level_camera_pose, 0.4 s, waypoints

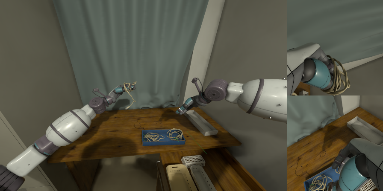R 238 353 538, -69 72 9, 53 41 74, 39, tips 21 28 153, 30 86 155, 6 89 154. L -79 216 636, 96 -29 0, 0 0 -100, 0, tips 22 -51 155, 31 -63 155, 6 -58 153. Base. Head 0 24. Camera 770, 0 41 91, 100 0 0
R559588385431572509553541574039t500500500i500500500m500500500 L480554409596471500500500400000t500500500i500500500m500500500 B500500500 E500500

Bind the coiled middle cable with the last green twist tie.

R542580389416554500527542587030t500504499i500497500m500498500 L479549408596471500500500400000t501478492i499512495m500503498 B499500500 E500504
